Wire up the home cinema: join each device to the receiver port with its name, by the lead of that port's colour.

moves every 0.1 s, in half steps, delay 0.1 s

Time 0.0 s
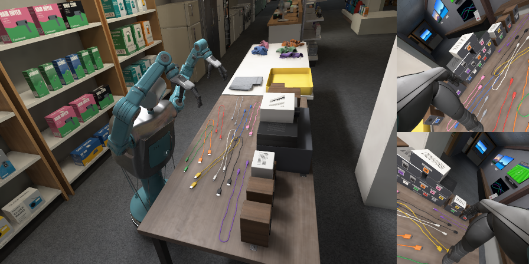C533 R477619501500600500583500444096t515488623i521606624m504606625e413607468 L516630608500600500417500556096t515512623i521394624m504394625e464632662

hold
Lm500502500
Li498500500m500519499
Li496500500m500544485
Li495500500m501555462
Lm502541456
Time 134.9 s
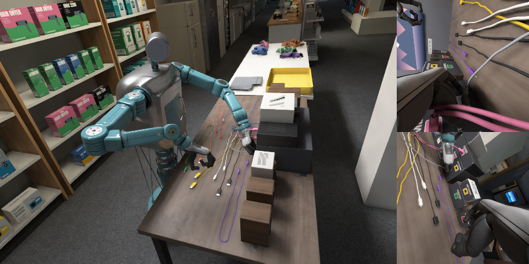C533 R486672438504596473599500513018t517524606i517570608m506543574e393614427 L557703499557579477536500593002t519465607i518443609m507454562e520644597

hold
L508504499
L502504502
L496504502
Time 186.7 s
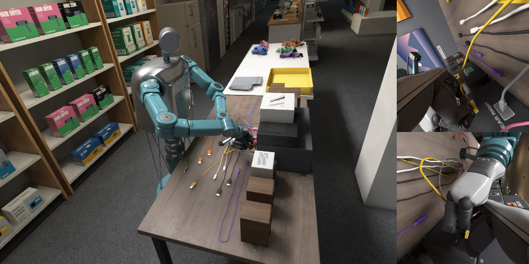C533 R551687491558578478528506596006t516533607i519562608m507545562e452628465 L546686492586535463540500592000t516464606i519446609m507455562e512650601

R498494504 L502496504
R500494504 L506498502
R504498502 L508500499
L510500499
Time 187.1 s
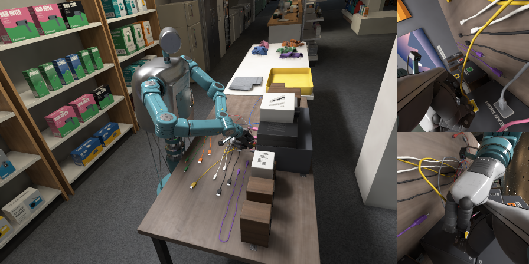C533 R551686491558578478529506596006t517533607i518562609m507545562e451627465 L546685492586535463540500592000t516464606i519447609m507455562e513650602

R504498502 L510500501
R504496500 L510500499
hold
R506496498 L510500497
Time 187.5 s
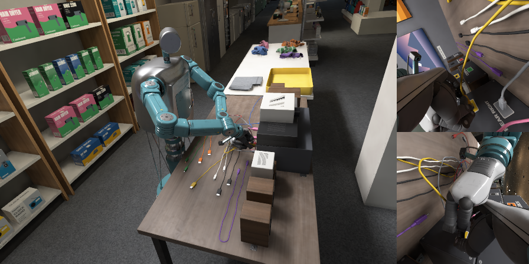C533 R551686491558578478529506596006t517533607i518562609m507545562e451627465 L546685492586535463540500592000t516464606i519447609m507455562e513650602

R506498498 L510502497
R506500498
L512504499
R508498497 L514502497
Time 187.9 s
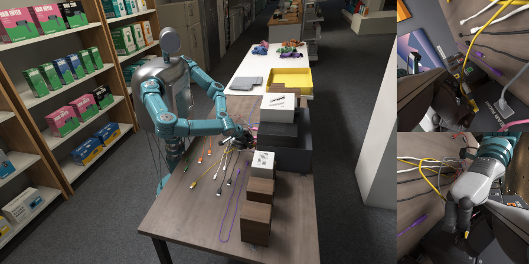C533 R551686491558578478528506596006t517533607i518562609m507545562e452628465 L546685492586535463540500592000t516464606i519447609m507455562e513650602

R510498497 L516500497
R512496497
L518500497
R514498497
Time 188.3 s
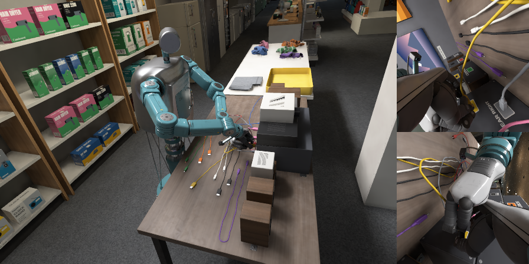C533 R551686491558579478528506596006t517532607i519562608m507545562e452628465 L546685492586535463540500592000t516464606i519446609m507455562e513650601

hold
hold
R506498500 L510502501
R500498500 L502502504
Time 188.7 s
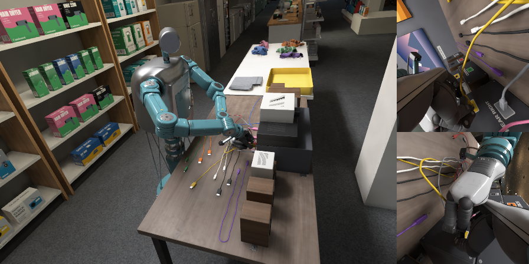C533 R551686491558579478528506596006t517532607i519561608m507545562e452628465 L546685492586535463540500592000t516464606i519446609m507455562e513650601

R498502498 L500506500
R498504496 L500508498
R500502496 L502506496
R504500498 L506504498
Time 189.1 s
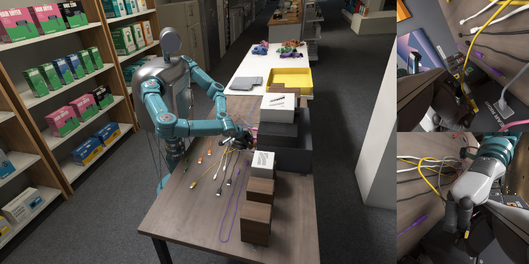C533 R551687491558578478529506596006t517532607i518562608m507545562e451628465 L546686492586535463540500592000t516463606i519446610m507455562e512650602

hold
R506498500 L508502499
R506498498e502490500
hold
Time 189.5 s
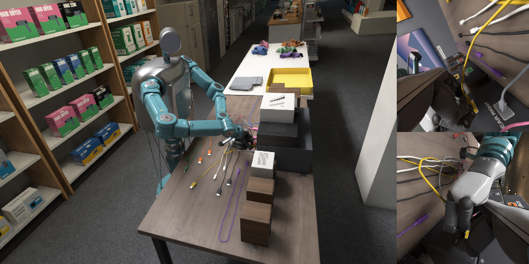C533 R551687491558578478528506596006t517532607i518561608m507545562e451628465 L546686492586535463540500592000t516463606i519446610m507455562e512650601

R506498496 L508502497
L508504495
R506500496 L508504497
R508500497t505528481i506473479 L510506499
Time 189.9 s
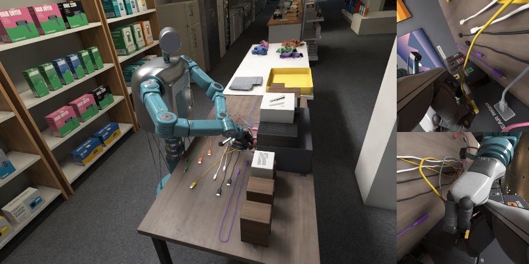C533 R551687490558578478528506596006t517532607i519561608m507545562e452627465 L546686491586535463540500592000t516463606i519446610m507455562e512650601

L510504499
R510498497 L512502499
R512498495 L514502499
R514498495
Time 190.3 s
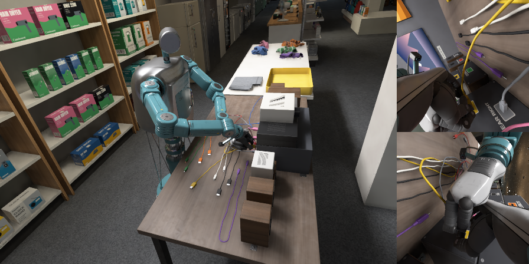C533 R551687490558578478528506596006t517532607i519561608m507545562e452627465 L546686491586535463540500592000t516463606i519446610m507455562e511650601

L516504499
hold
hold
Lt506476482i506524478
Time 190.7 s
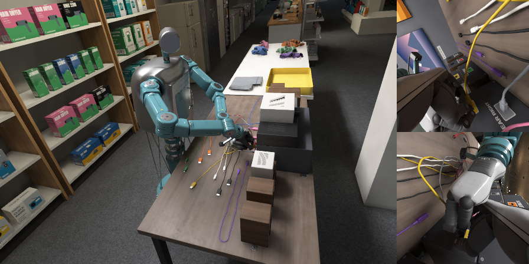C533 R552687490559578479528505596006t520533607i518562608m507545562e452627466 L547686491586535463540500592000t516459604i520452606m507455562e511650600

hold
Li506524477
Li506523477
L502502502t504485491i503513488m500500502
Lt501507502i498489500m500501504
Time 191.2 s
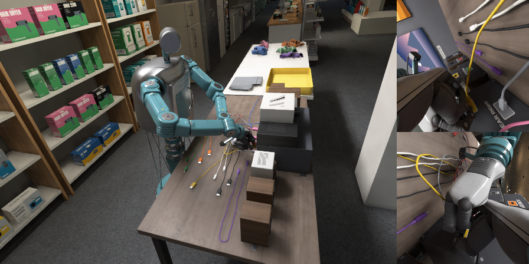C533 R553687490558578478529506596006t520533607i518562608m507545562e453627466 L547686491586535463540500592000t516459604i520452607m507455562e511650600

Lt499522505i496472503m500501509
Lt499527505i496471503m500501506
Lt499523504i497479502
L500500502t500519501m500500504
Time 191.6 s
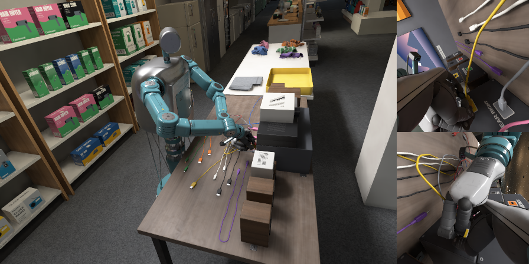C533 R553687490558578478529506596006t520533607i518562608m507545562e453627466 L547686491586535463540500592016t515474608i516429610m507457570e511650600

L487490507t499513499
L471482512e519496516
L463478517t500500499
L464476521t501494500
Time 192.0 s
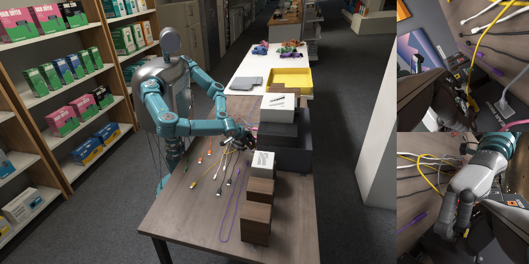C533 R553687490558578478529506596006t520533607i518561608m507545562e453627466 L545684493586535463539500592039t515493609i515420610m507457574e513650602

L470478527
L479480534t500496500
L487482541t500498500
L494486545
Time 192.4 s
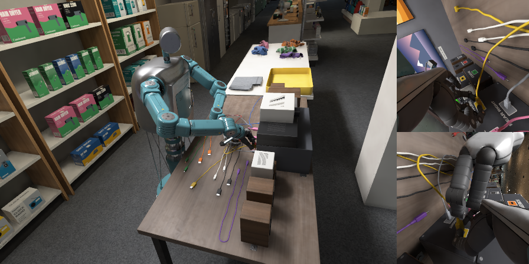C533 R553687490558578478529506596006t520533607i518561608m507545562e453627466 L538680498586535463540500592034t515487609i515420610m507457574e518650608

Rt501527480 L501490542
L505492536
L504494522
L501498508
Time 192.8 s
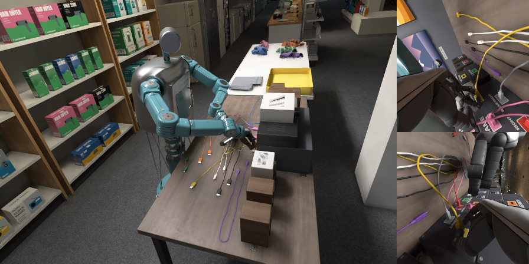C533 R553687490558578478529506596006t520533607i518561608m507545562e453627466 L537677507586535463540500592033t515486609i515420610m507457574e523651616

hold
hold
hold
L496504480500500498500t501495498i501505498
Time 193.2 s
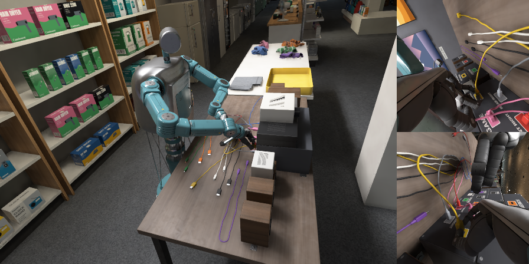C533 R553687490558578478529506596006t520533607i518562608m507545562e453627466 L537677508586535463539500592033t515486609i515420610m507457574e523651617

R500502498 L495508458e481494461
L498514448
L506518447t500497499i500504499
L519522456t501496500i501505500
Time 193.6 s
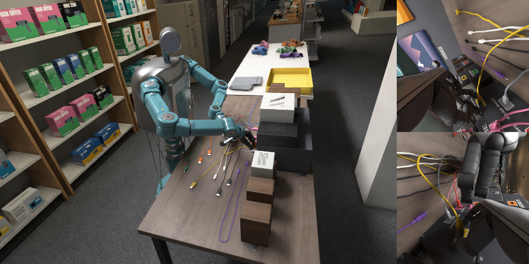C533 R553687490558578478529506596006t520533607i518562608m507545562e453627466 L537679500587534463539500592026t516482607i516425608m507457574e520650611

L527524466i501505500
L530524477t501497500i501505500
Rt500527480 L529522486i500505500
L523516492t500498500i500505500
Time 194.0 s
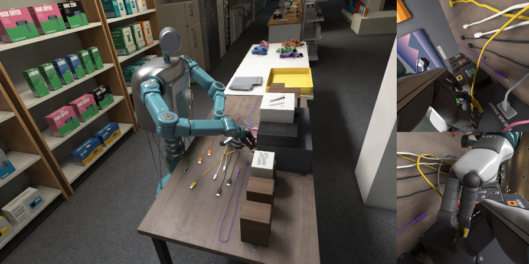C533 R553687490558578478529506596006t520533607i518562608m507545562e453627466 L543684493587534463539500592018t517478607i517432608m507457574e514650604

L516512495t500497500i500505500
Lt500496500i501505500
Lt500496500i500505500
Lt501496500i501505500
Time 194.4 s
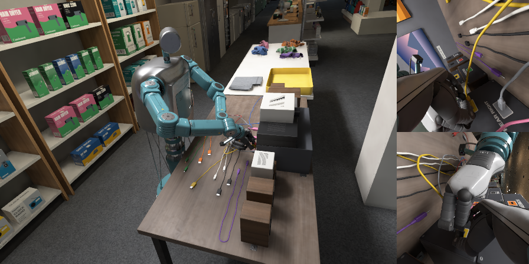C533 R552687490558578478529506596006t520533607i518562608m507545562e453627466 L546686493586534463539500592012t517474607i518438608m507457574e513650602

R502502498 Lt501496500i501505500
R504502498 L504500498t501496500i501505500
R506502496 L506500498t500496500i500505500
R508504495 L508500497t499496500i500505500
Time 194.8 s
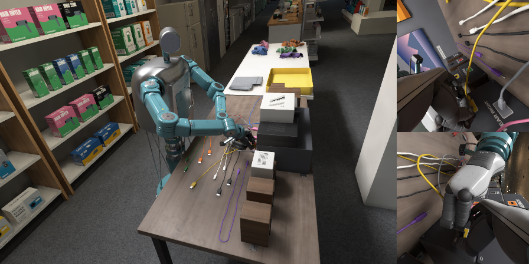C533 R552687490558578478529506596006t520533607i518562608m507545562e453627466 L546686492586534463539500592004t518469607i519444608m507457574e513650602

R510504495 L508502495t500496500i501505500
R511504493 L508502495t500496500
R513504493 L508502497t500496499
R515504493 L508502497t500496499
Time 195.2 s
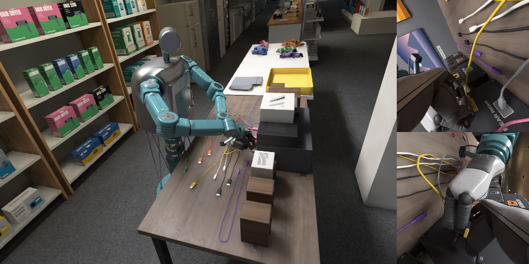C533 R553687490558578478528506596006t520533607i518562608m507545562e453627466 L547686492586534463540500592000t518464607i520448608m507457574e512650601

R517504491 L510502497t500496497i500505497
R517504491 L512502495t502485491i503515489m500500498
R517506491t502528480i506473480 L512504495t504476482i506523479m500500497
Lt505473479i507525476m500500497
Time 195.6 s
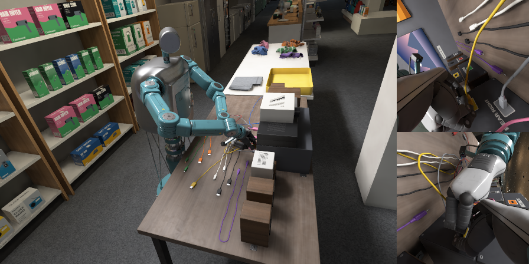C533 R554687490558578478528506596006t520532607i518562608m507545562e454628466 L548685491586534463540500592000t517463606i519449608m507457573e512649600

Lm500500497
L510506499m500500497
L510506501t505475481i506524478m500500497
Li506524477m500500497
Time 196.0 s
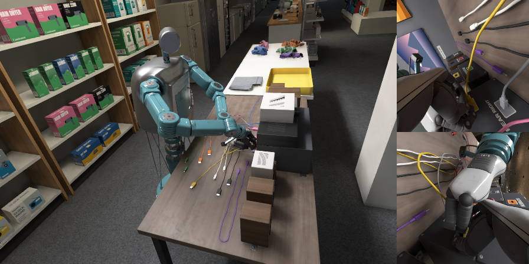C533 R554687490558578478528505596006t520533607i518562608m507545562e454628466 L548685491586534463540500592000t517460605i520451607m507456569e512649600

Li506524478
R510502495 Lt503485490i503514488m499500500
R508500495 L506506503t500506501i499490500m499500505
L506506503t498523504i496472502m500500504
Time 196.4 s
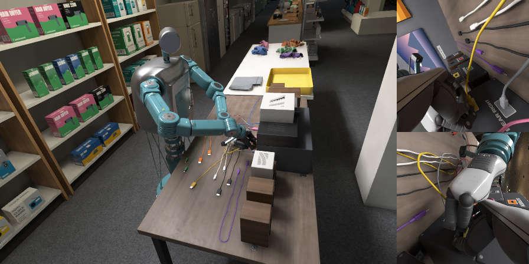C533 R554687490558578478529506596006t520532607i518562608m507545562e454628466 L548685491586534463540500592000t517459605i520450607m506457567e512649600

Lt498525505i496471503
Lt499524503m500500502
L502500500t499515500m500500504
L486492505t499510499
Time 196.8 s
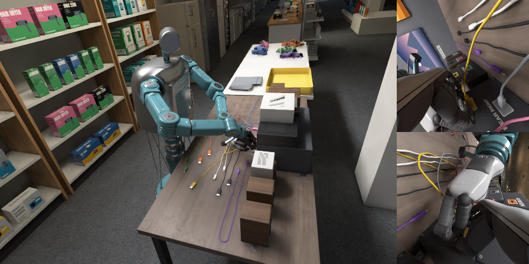C533 R554687490558579478529506596006t520533607i518562608m507545562e454628466 L548686491586534463539500592030t516484609i516422610m506457571e512649600

L471484510t499506499
L463480515t500501500
L463480519t501497500e520498520
L466480525t501496500e522498524
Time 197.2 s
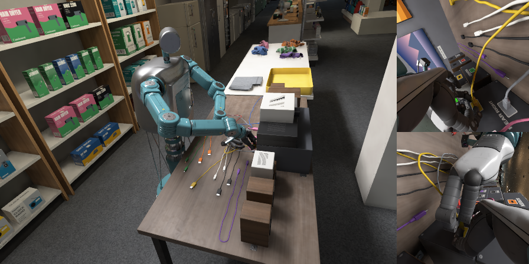C533 R554687490558579478529506596006t520532607i518562608m507545562e454628466 L542682494586534463539500592037t515490608i516421610m506457574e514650604

L473482532t500496500e525502530
L485484539e525504536
L496486545e525502540
L502490544e523502540
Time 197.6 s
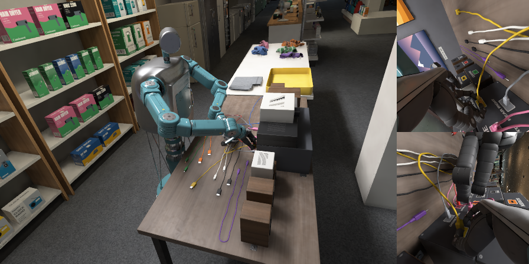C533 R554687490558579478529506596006t520533607i518562608m507545562e454628466 L537678502586534463540500592032t515486608i516421610m506457574e519650610

L503494538e521502534
L504498522
hold
hold
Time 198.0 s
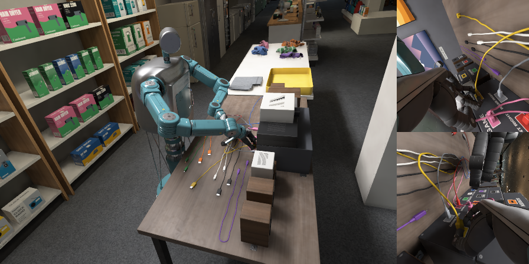C533 R554687490558579478529506596006t520532607i518562608m507545562e454628466 L537677508586534463540500592032t515486608i516421610m506457574e524650617

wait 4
L502502500
hold
hold
L502502498
hold
L502502496t500497498i500502498
L500504480t501495498i501504498
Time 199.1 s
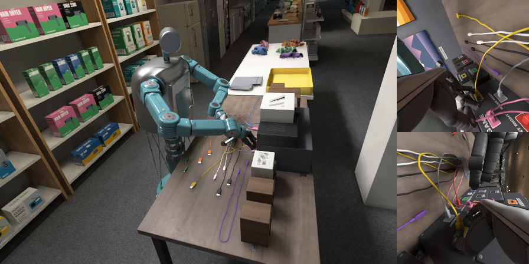C533 R554687490558579478529506596006t520532607i518562608m507545562e454628466 L537677508586534463539500592032t515486608i516421610m506457574e523650617

L501508462i501504498
L506516449t501495499i501504499
L510520447t500496500i500505500
L520524454t500497500i500505500
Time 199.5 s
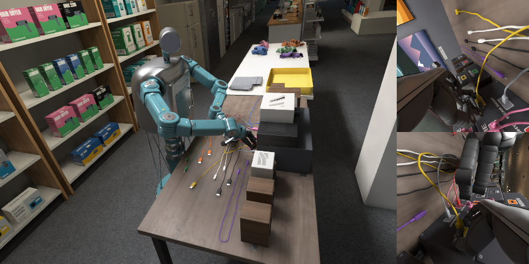C533 R554687490558579478529506596006t520532607i518562608m507545562e454628466 L538679500587534463539500592024t516480606i517426607m506457574e520650611

L529528464t500498500i500505500
L532528477t501498500i501505500
L529522486i501505500
L525516492t501497500i501505500
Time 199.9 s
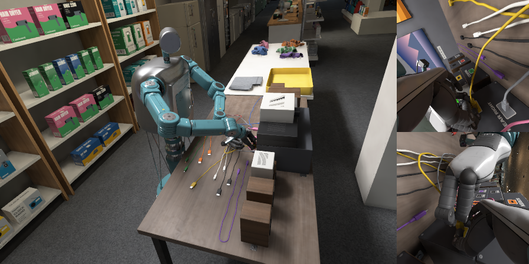C533 R554687490558579478529506596006t520532607i518562608m507545562e454628466 L543684493587534463539500592018t517477607i517432607m506457574e514650603

L518512495t500497500i500505500
L510508497t500496500i500505501
Lt500496500i500505501
Lt501496500i501505500
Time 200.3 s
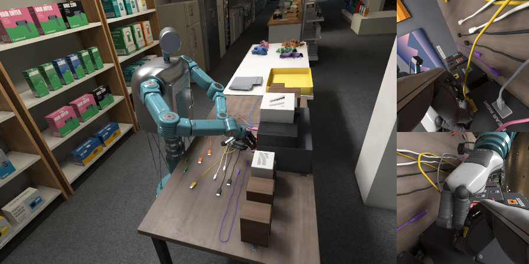C533 R554687490558579478529506596006t520532607i518562608m507545562e454628466 L546686492586534463539500592011t517473607i518438608m506457574e512650602

Lt501496500i501506500
L504502498t501496500i501506500
R510500495 L506502498t500496500i501505500
L508500497t500496499i501505499
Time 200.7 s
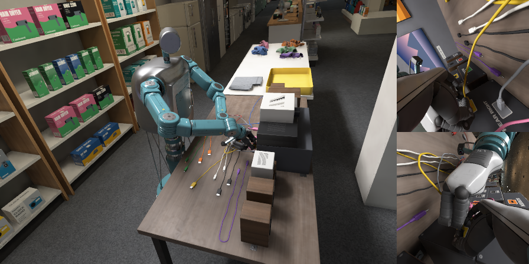C533 R554687490558579478529506596006t520533607i518562608m507545562e454628466 L546686492586534463539500592003t518468607i519445608m506457574e512650602

R512502495 L508500497t500496499
L508502497t500496500i500505499
R512502495 L508502497t500496500
R514502495 L508502497t499500500i500501500
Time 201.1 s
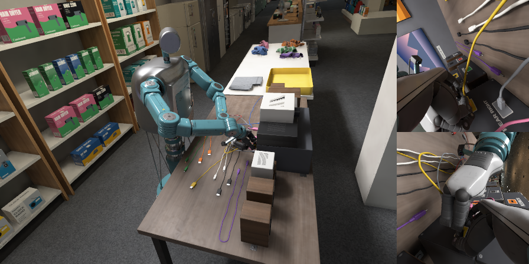C533 R554687490558579478529506596006t520532607i518562608m507545562e454628466 L547686492586534463540500592000t518465607i519449608m506457574e512650601

L510502497t500495497i501504497m500500499
R514504495 L512502497t500494497i501505497m500500498
L512502497i501505497m500500497
Lt501493497i501506497m500500497
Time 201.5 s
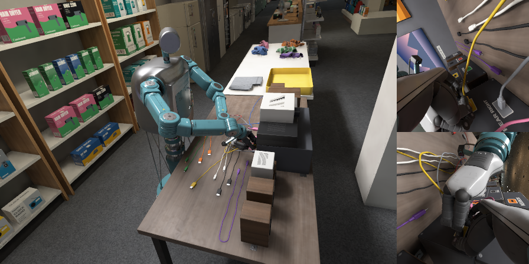C533 R554687489558578478528506596006t520532607i519561608m507545562e455628467 L548686491586534463540500592000t518464606i519450607m506457573e512650600

hold
Lt500492496i501507496
Lt501491496m500500499
Li501507496
R510504497 Lt500490496m500500499
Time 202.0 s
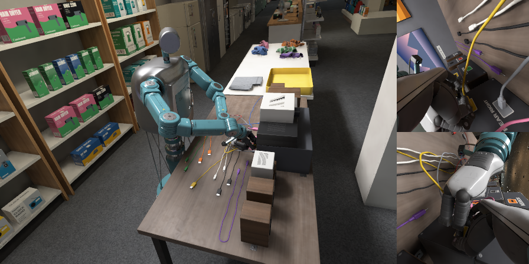C533 R554687489558578478528506596006t520532607i519561608m507545562e455628467 L548686491586534463540500592000t518464606i521450607m507456570e512650600

R504504498 L508504499t500490495i500508495
R500504500 L506504500t501489495i501509495m500500499
R498504500 L504504500i502509494
R498504502 Lt501488494i501510494
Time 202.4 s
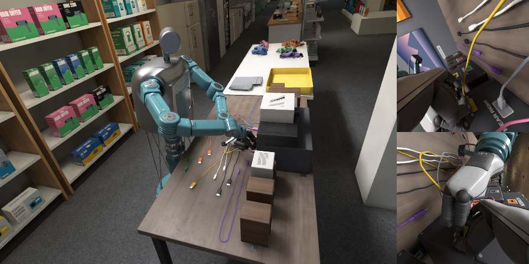C533 R554687489558578478529506596006t520532607i518561608m507545562e454628466 L548686491586534463540500592000t518464606i520450607m507456569e512650601

Lt501487494i502510493m500500499
Lt501487493i502511493
R498504500 Lt501486493i502511492
Rt501522486i505478485 L504502500
R496502500t500508496i501492496 Lt501490495i501506495m500500501
Rt500499500i501500500 L504500500t500499498i499495499m500501503
Rt500498500i500501500 Lt499505502i498487501m500500506
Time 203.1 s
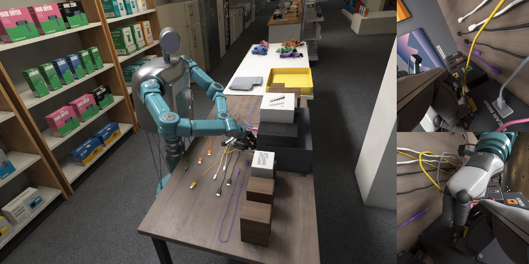C533 R554687490558578478529506596006t520532607i518561608m507545562e454628466 L548686492586534463540500592000t518464606i520450607m507456568e512650601

R498502500t501498500i500502500 L502500500t500507502i498486501
Rt501497500i500502500 Lt500507501i498489501m500500502
R498498500t500494500i500506499m500499502 L498498502t500503499i499496500m500500501
R492488503t498494499i499507499m500499505 L492490505
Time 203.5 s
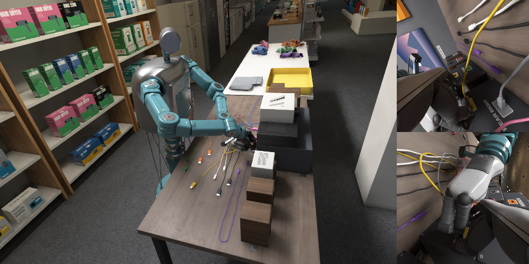C533 R554687490558578478529506596010t520530607i518564609m507545562e454628466 L548686491586534463539500592008t518469607i518436608m507457574e512650601

R485476507i499505499m500499506 L482478505i500501500
R475464512t498499500m500500506 L473464508e521486512
R465454509t499500500m500500506 L471460518e528484520
R455442494500510500500t499500500m500499505 L490470547e542494547
